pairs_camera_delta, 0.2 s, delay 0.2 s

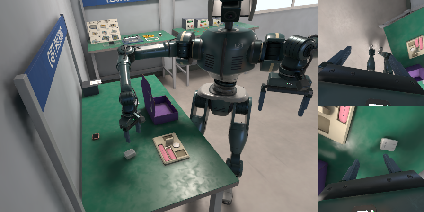R -126 143 1006, 6 85 53, -52 48 -70, 70. L 410 11 695, 6 85 53, -93 -15 34, 110. Base. Camera 718, -6 -85 -53

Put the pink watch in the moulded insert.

R: position x=-103 y=-10 z=+43 rotation rx=-1.1 ry=-16.2 rz=-9.8 | L: position x=+0 y=+0 z=+0 | base forward=+0 left=+0 turn_left=+0.0
